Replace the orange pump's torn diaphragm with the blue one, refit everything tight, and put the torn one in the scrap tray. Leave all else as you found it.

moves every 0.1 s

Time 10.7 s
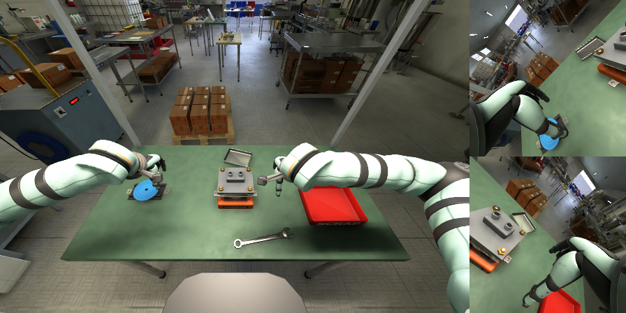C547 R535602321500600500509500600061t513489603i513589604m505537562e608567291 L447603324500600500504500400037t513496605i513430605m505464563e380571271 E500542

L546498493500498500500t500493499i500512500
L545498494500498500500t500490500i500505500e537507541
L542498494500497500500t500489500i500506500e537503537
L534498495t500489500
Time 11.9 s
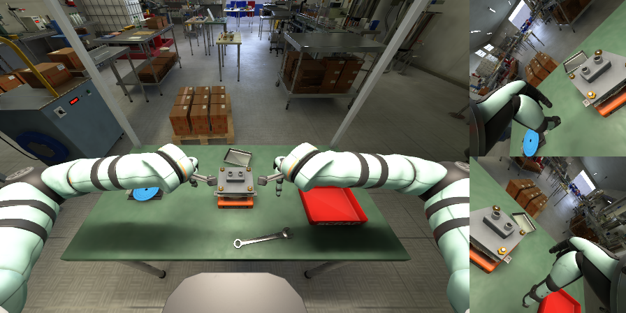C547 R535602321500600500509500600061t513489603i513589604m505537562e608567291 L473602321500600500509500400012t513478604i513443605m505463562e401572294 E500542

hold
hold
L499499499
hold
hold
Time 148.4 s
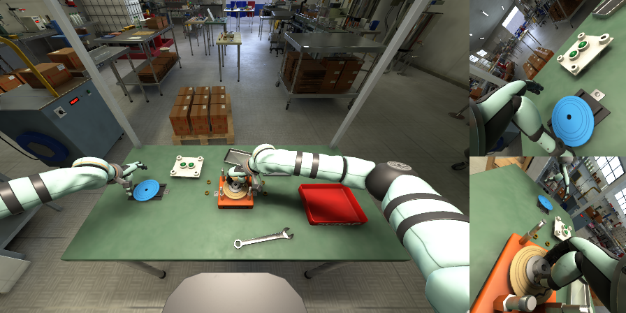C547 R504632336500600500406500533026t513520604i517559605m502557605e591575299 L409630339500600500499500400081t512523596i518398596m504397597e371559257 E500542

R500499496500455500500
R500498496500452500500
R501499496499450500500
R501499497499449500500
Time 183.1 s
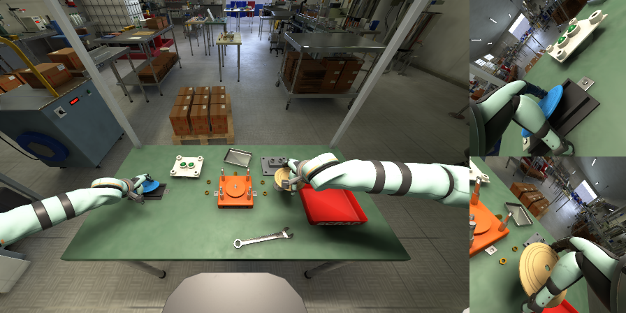C547 R553616329500600503501497600081t512482599i518594601m504594602e622560278 L410648340500600507499507400081t513516600i517412605m504409605e373573257 E500542

R548513493
R549514492499500500500t501503501i498492503
R549513492
R548513493499501499500
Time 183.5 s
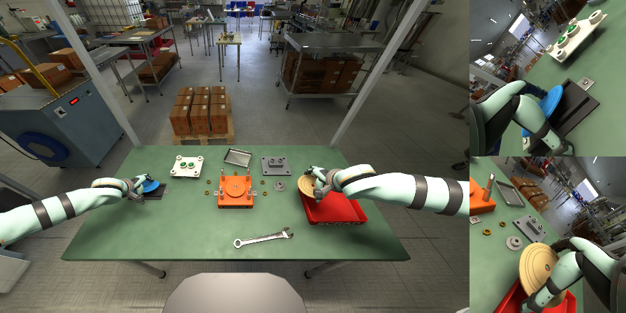C547 R574622326499600502500498600081t513482599i518594601m504594602e632553260 L410648340500600507499507400081t513516600i517412605m504409605e373573257 E500542

R548513493498501499500
R547514493 Li501502501
R542515493
R527518495500500500500e501498494
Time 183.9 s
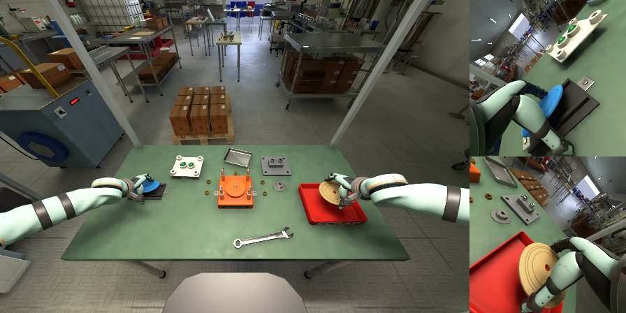C547 R595629323500600501501499600081t514482599i517594602m504594602e635548250 L410648340500600507499507400081t513516600i517412604m504409605e373573257 E500542

R510519498
R501511499 Lt500498501i500504501
R499503499t498503501 Lt500497501i500505501m500502500
Li500506502
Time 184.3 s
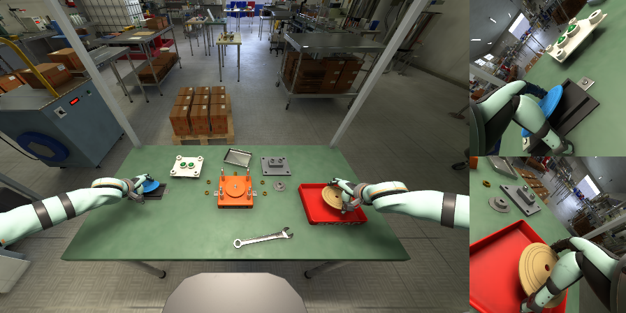C547 R598635323500600500501500600081t514482599i517594602m504594602e635550250 L410648340500600507499507400081t513514601i517411604m504409605e373573257 E500542

R499498499500499500500 Lt500496502i500508503m500503501
hold
Lt500497501
Li500507502
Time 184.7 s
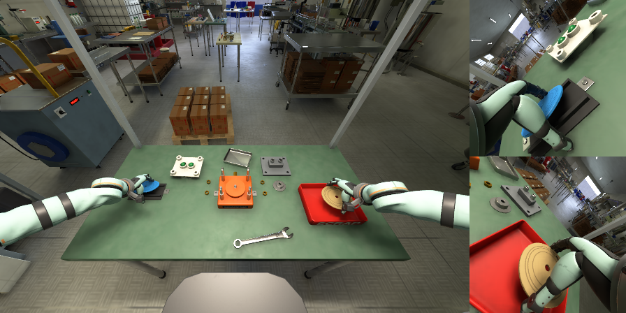C547 R598635323500600500500500600081t513482599i517594602m504594602e635549250 L410648340500600507499507400081t513511602i517412605m504410605e373573257 E500542

Lt500500499i500505501m500501500
Lt500502499
Lt500503499i501504501
Lt500503499
R499498499 Lt500501500i500506502
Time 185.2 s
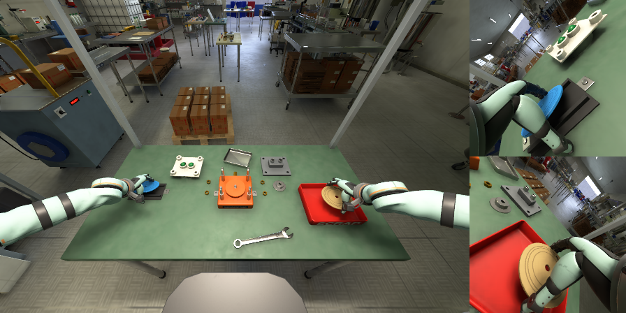C547 R598635323500600500500500600081t513482599i517594602m504594602e635549250 L410648340500600507499507400081t513515600i518412604m504410605e373573257 E500542

Lt500496501i500508502m500503500
hold
Lt500497501i500508502
Li500506502
R498504499 Li500503501m500501500
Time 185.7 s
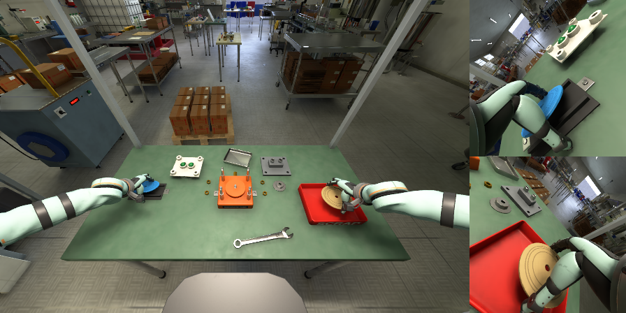C547 R597635323500600500500500600081t513482599i517594602m504594602e635549250 L410648340500600507499507400081t513511602i517412605m504411604e373573257 E500542

R496512500 L500502498t500501500i500501500m500499500
R496518501 L500503498t500502499i500499500
R498522500 Lt499503499i500499500m500498500
R499520499i500492503m500497501 Lt499503499i500499500m500498500
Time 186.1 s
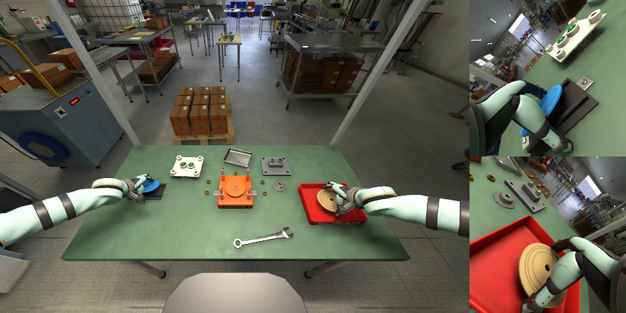C547 R596643324500600500500500600081t513482599i517594602m504594602e634556253 L410648340500600507499507400081t513513601i517409604m504409604e373574257 E500542

R499514499 Lt500503499i500499500m500498499
R500506500 Lt500509495i500488493m500489493
R499501499 Lt502514490i500487490m500488491
Lt499512491i501487489m500490493
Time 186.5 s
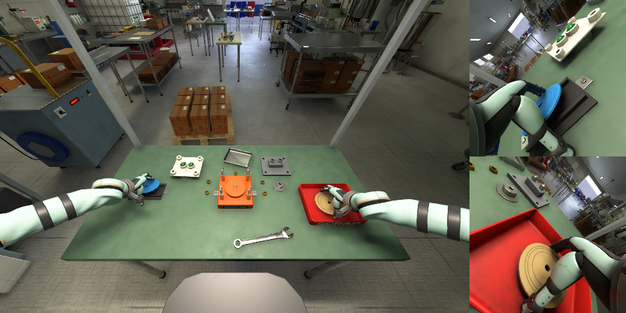C547 R596647323500600500500500600081t513482599i518594602m504594603e634560253 L410649340500600506499506400081t513522597i517400599m504399598e374574257 E500542

R500498499 Lt500506496i501494493m500497498
Lt500501499i500499499
Lt501496503i500502503m500502502
Li500503503
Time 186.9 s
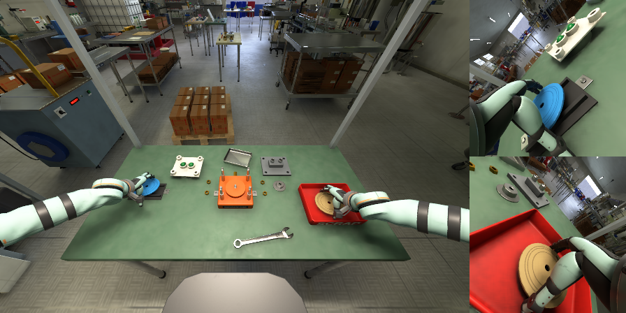C547 R596647323500600500500500600081t513482599i518594602m504594603e634560253 L410649340500600506499506400081t513526594i518395594m503396596e374574257 E500542

Lm500501501
hold
hold
Rt499501500i500496501m500499500 L500496499
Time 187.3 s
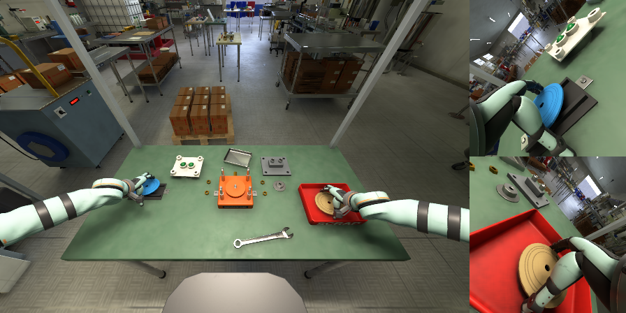C547 R596647323500600500500500600081t513482599i518594602m504594603e634560253 L410649340500600506499506400081t513524596i518398596m503397597e374574257 E500542

Rt501500500i500499500m500500501 L500494499
Rt500499499i500501499m500501499 L500493499
Rt499499499i500502499m500502498 L500493500
Rt498498499i500502499m500502498 L500493502
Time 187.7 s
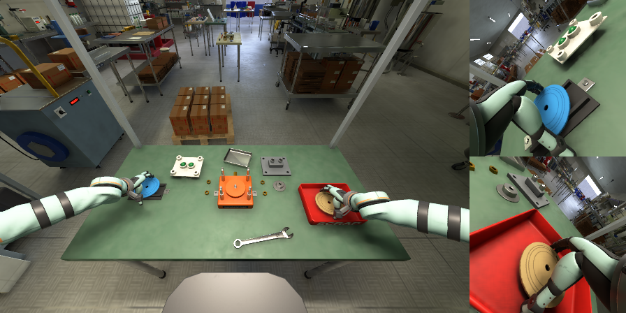C547 R596647323500600500500500600081t513481598i518596600m503595602e634560253 L410646340500600506499506400081t513524596i518398596m503397597e373572257 E500542

R500497499t500497498i500503498m500503498 L500494503
R500485499t500496498i500506496m500506497 L500494504
R500474499t501497498m500505497 L500495505
R500471499 L500497502500499500500
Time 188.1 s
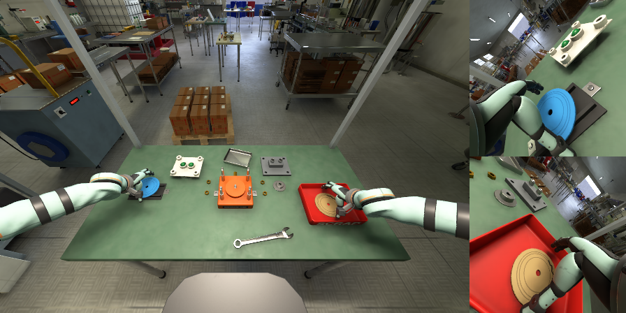C547 R596642323500600500500500600081t512477596i518601597m503601599e635555252 L410644342500600506499506400081t513524596i518398596m503397597e373571258 E500542

R500474499i499501499
R499485499 L500498499
R500495499
hold
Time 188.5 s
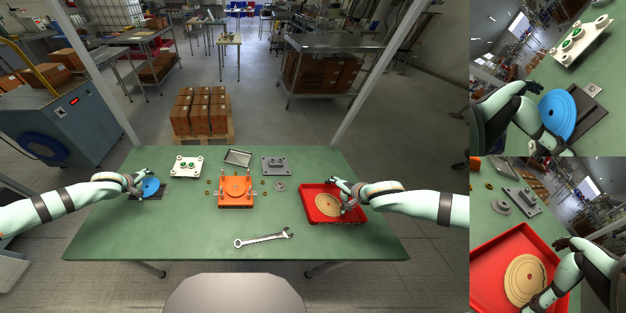C547 R596635323500600500500500600081t513477596i518602596m503602598e635551251 L410644342500600506499506400081t513524596i518398596m503397597e374572259 E500542

R500499499
hold
hold
L498503501
L497507503
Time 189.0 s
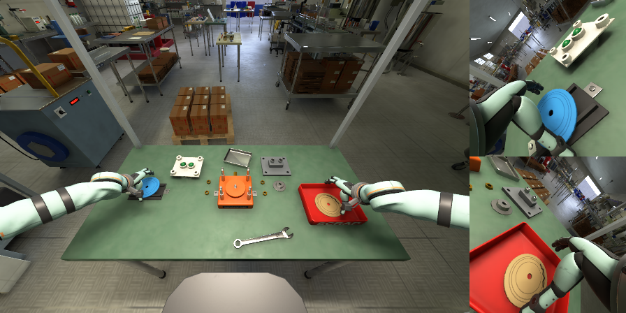C547 R596635323500600500500500600081t513477596i518602596m503602598e635551251 L410645343500600506499506400081t513524596i518398596m503397597e374572259 E500542

L498508503
L499507500
L500505496
R500498499 L500502494
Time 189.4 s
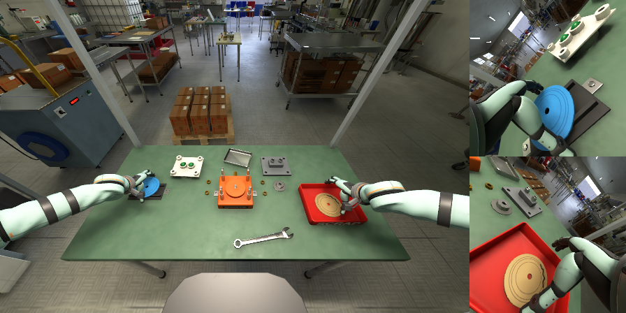C547 R596635323500600500500500600081t513477596i518602596m503602598e635551251 L409649343500600506499506400081t513524596i518398596m503397597e375574259 E500542

L500500492
L500498492
L500498492
L500499493
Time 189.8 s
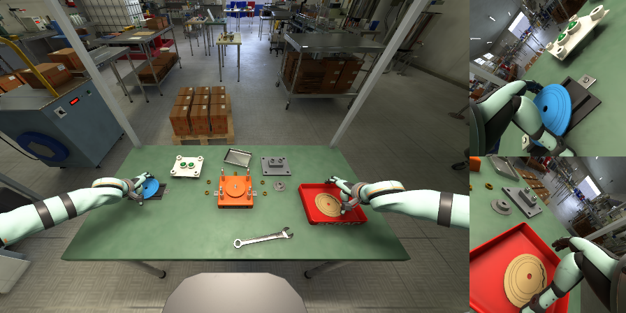C547 R596635323500600500500500600081t513477596i518602596m503602598e635551251 L409649340500600506499506400081t513524596i518398596m503397597e374574257 E500542

L500499496
hold
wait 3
L499498501t500497502i500505504m500506504
L498498502500499500500t500491506i500511507
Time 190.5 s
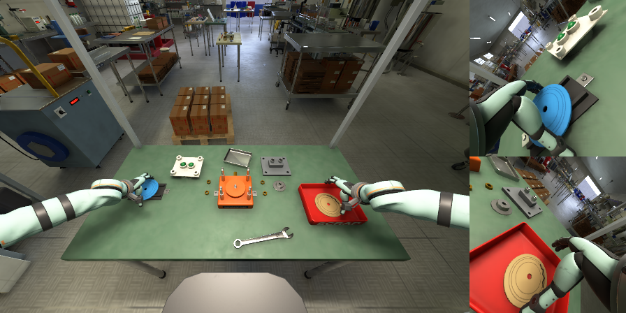C547 R596635323500600500500500600081t513477596i518602596m503602598e635551251 L409649340500600506499506400081t513523596i518398597m504398598e373574256 E500542

L499498502t500490506i500506504m500506504
Lt500494503m500506503
Lt500502498i500504502m500501500
Lt500501498i500508503m500501499
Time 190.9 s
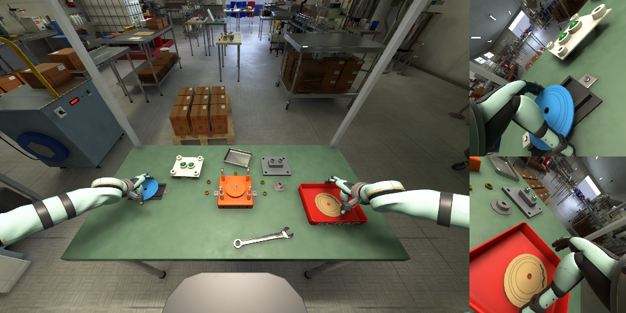C547 R596635323500600500500500600081t513477596i518602596m503602598e635551251 L408649340500600506500506400081t513519599i518402600m504404602e374574257 E500542

Lt500497501i499510504m500502500
Lt500494502i499507502
Lt500492503i499506502m500503501
Li500507503m500503502
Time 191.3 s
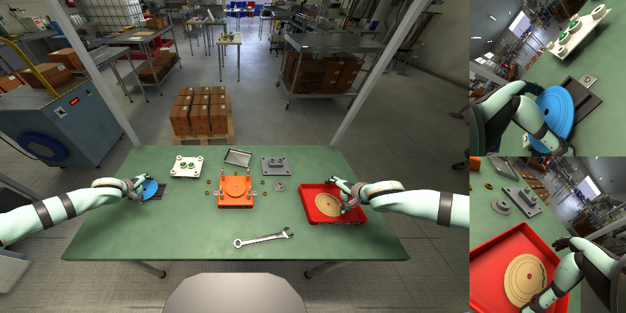C547 R596635323500600500500500600081t513477596i518602596m503602598e635551251 L408649340500600506500506400081t513517599i518406601m504406602e374574257 E500542

L500497499m500503501
L500495499i500509504
L500494499
L500493499
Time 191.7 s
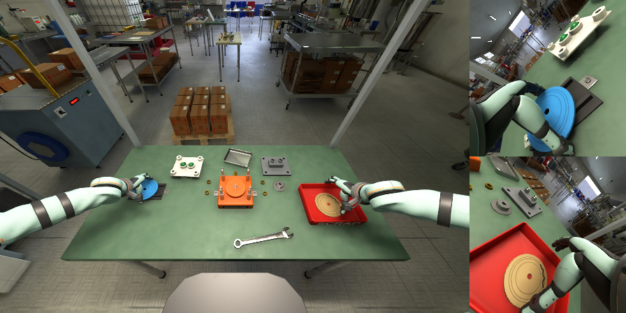C547 R596635323500600500500500600081t513477596i518602596m503602598e635551251 L409647340500600506500506400081t514516600i518405602m503406603e373573257 E500542

hold
hold
hold
hold
hold
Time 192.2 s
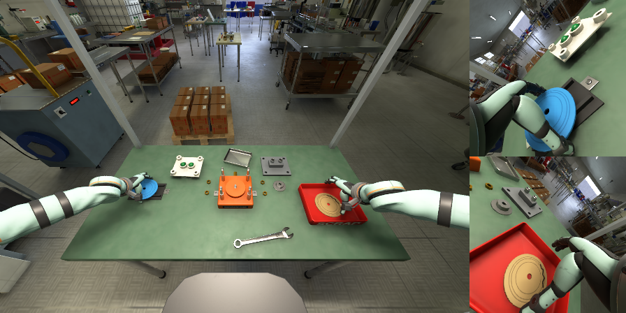C547 R596635323500600500500500600081t513477596i518602596m503602598e635550251 L409647340500600506500506400081t514516600i518406602m503406603e373573257 E500542

L500496499
L500493499
L500492499t498496501i499507502m501503501
L500492499
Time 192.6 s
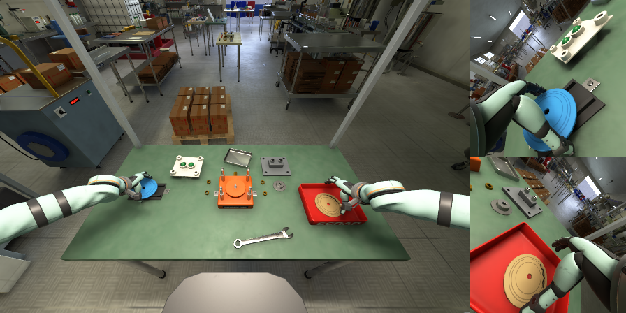C547 R596635323500600500500500600081t513477596i518602596m503602598e635551251 L409645340500600506500506400081t513516600i519406602m503406603e373571257 E500542

hold
hold
hold
hold
Lt500497502m501504501
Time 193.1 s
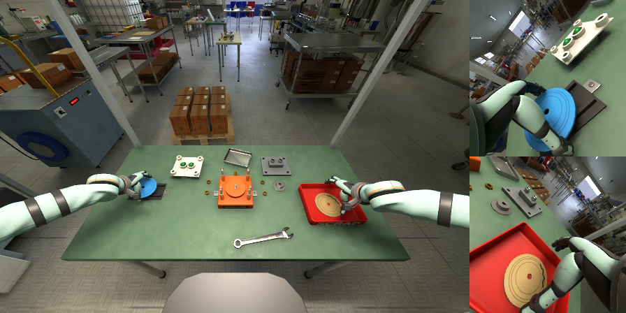C547 R596635323500600500500500600081t513477596i518602596m503602598e635550251 L408644340500600506500506400081t512515600i519406602m503406603e373571256 E500542

hold
hold
R497488500500498500500t500505503i500494504m500495504 L500494499
R491479503500492500500t500511507i500489507m500489507 L500488499t501493502i498506502m500502500
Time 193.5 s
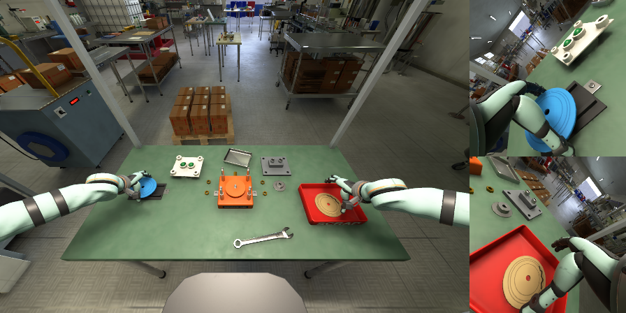C547 R595632324500600500497500600081t513479597i517599598m503600600e635549251 L408642340500600506500506400081t513518600i518406602m504406603e372570256 E500542

R476484510500477500500t500511507i500488508m500488507 L500478499
R461494517499462500500i500487506m500487504 L503469499e496477501
R455499520499457501500t500507502i500486503m500487501 L515467499500501500500t499496501m501504501
R455499521500456501500t500510502i500488501m500489500 L529468499500501499500
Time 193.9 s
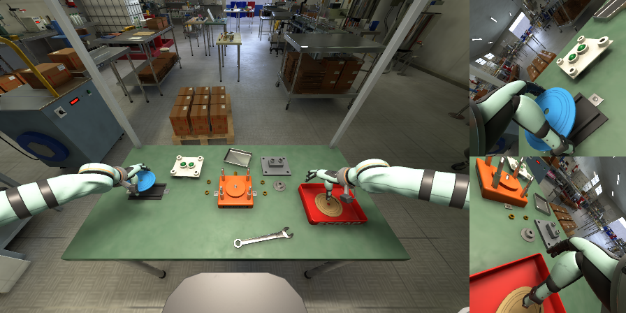C547 R578629332500600499444501583079t513490603i517581606m504583605e632549260 L413630340500600506500506400081t514515600i518405601m503405603e371562257 E500542

R455499521500456500500t500511501i500490499m500488500 L541473499501500498500
R454498521500456500500t500507501i500491499m500487500 L549480498501500498500
R453498520500455501500i500494500m500489500 L551483498500501498500
R455499518500457502500t500507500i500494500m500495500 L551483497500501498500
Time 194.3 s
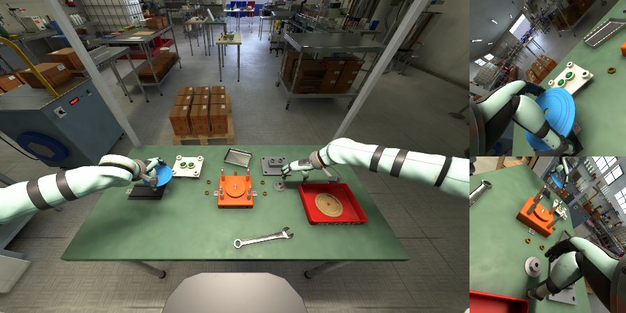C547 R558630341500600499405501530059t513499604i517571605m504569605e622558279 L435621339503600507499507400081t514515600i518405601m503406603e375566264 E500542

R468506511501470501500t500512500i500495500m500497500e470521530 L552483497501500498500
R485513504501487500500t500512500 L552483498501500498500
R496509500500496500500t500502500i500496500m500497500 L552482497500501498500
Rt500501500i500499500m500499500 L552483496500501498500
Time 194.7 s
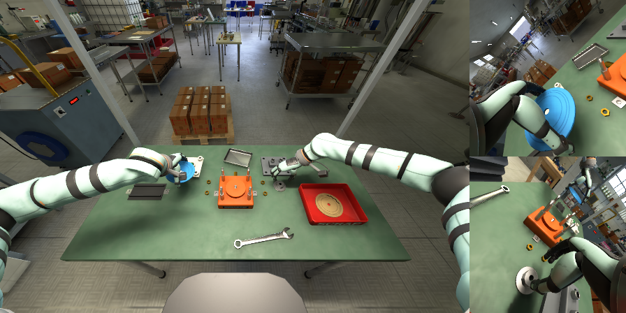C547 R552634344500600499400500510045t513509605i517566605m504566605e613565287 L458614338506600507499507400081t514515600i518405601m503406603e385573278 E500542

Rt500501500 L552485497501501498500
Rt500506500i500498500m500499500 L552487498501501498500t498497501
R500499499t500501500i500501500m500501500 L553492498501500498500e542507531
Rt500501500 L553496498501500498500
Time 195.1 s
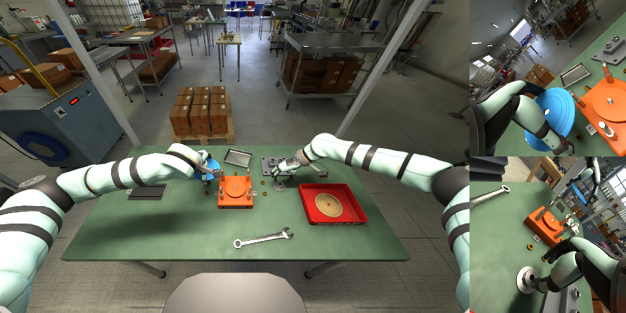C547 R552634344500600499400500510042t513512605i517566605m504566605e613565287 L481611337508599509499509400081t513516600i518405601m503406603e402577292 E500542

L553498497500501498500
L551500496500501497500
L542512497
L531527498501500498500
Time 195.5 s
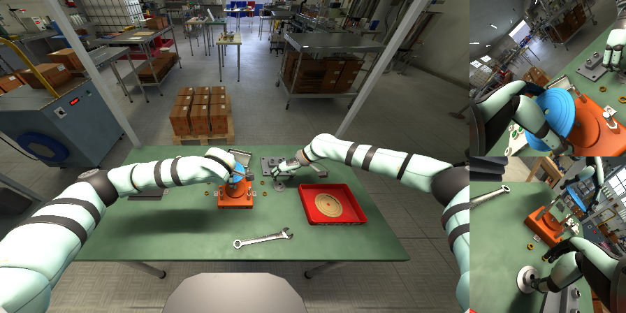C547 R552634344500600499401500510043t513511605i517567605m504567605e612565287 L502615337511599508499509400081t513516600i518405601m503406603e421582300 E500542

L516539498
L503546499e504519491
L497539499e499514493
L497526499e499510494
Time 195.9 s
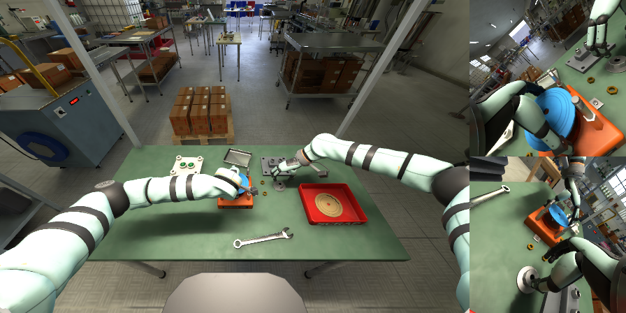C547 R552634344500600499401500510043t513511605i517567605m504567605e613565287 L505632336512599509499509400081t513516600i518405601m503406603e425590297 E500542

L498513499
hold
hold
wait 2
L499499499
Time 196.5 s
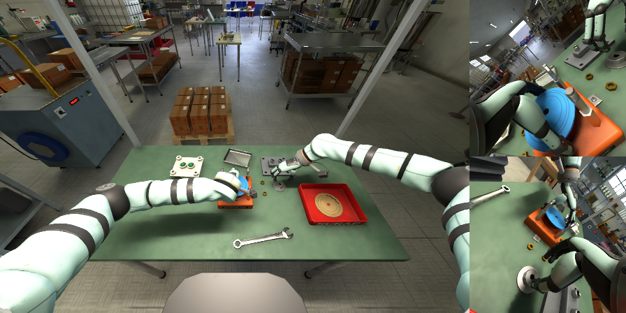C547 R552634344500600499401500510043t513511605i517567605m504567605e612565287 L505635336512599509499509400081t513516600i518405601m503406603e425592296 E500542

R499499499 L499499499
R500506501 L499500499
R501514504 L499502499
R501520504 L499504499
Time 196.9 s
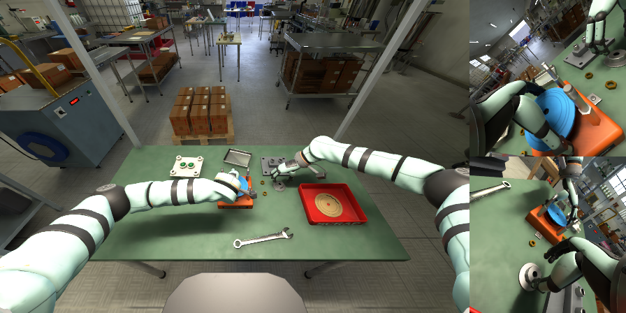C547 R552639345500600499400500510043t513511605i517567605m504567605e611568288 L505636336512599509499509400081t513516600i518405601m503406603e425592296 E500542

R500522503 L499503499
R499518501501500500500 L500501499500499500500
R499511499
R500505498
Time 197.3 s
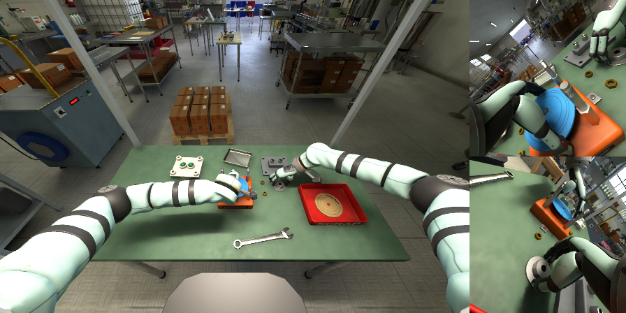C547 R552646346499600500401499510043t513511605i517567605m504567605e609574288 L505637336512599509500509400081t513516600i518405601m503406603e425593295 E500542

hold
R499498499
L499498499
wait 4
L498498499
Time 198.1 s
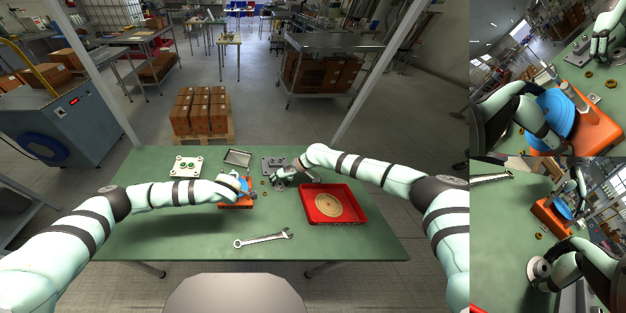C547 R552647346500600500400500510043t513511605i517567605m504567605e608574288 L505637336512599509500509400081t513516600i518405601m503406603e425593295 E500542

hold
hold
L499503498
L499506498
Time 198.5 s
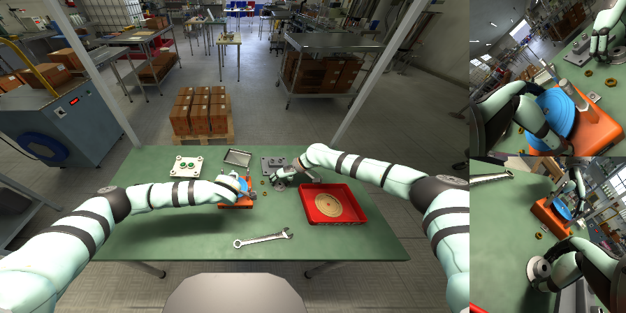C547 R552647346500600500400500510043t513511605i517567605m504567605e608574288 L505638336512599509500509400081t513516600i518405601m503406603e425593295 E500542

L499504499
hold
hold
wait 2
L499498499500500500500
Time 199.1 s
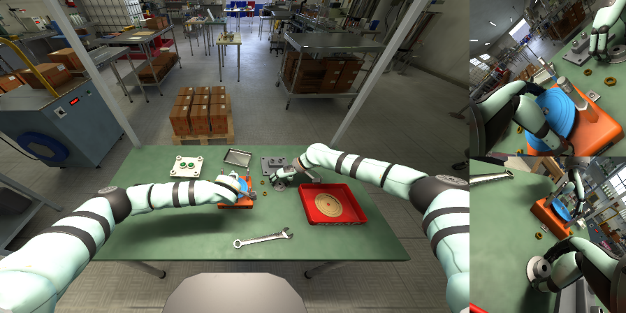C547 R552647346500600500400500510043t513511605i517567605m504567605e608574288 L505639336512599508500508400081t513516600i518405601m503406603e425593295 E500542

hold
hold
hold
Rt500504500i500496500m500496500 L499499499501500500500t500498501i500504502m501503501
